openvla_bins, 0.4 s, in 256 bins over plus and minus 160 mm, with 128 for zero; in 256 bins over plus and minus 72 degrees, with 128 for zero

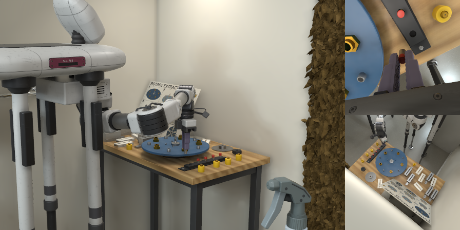R 55 130 1925, 0 98 19, 37 18 -91, 10. Base. Camera 595, 1 -98 -20

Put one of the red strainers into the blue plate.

70 94 175 128 128 128 0 128 128 128
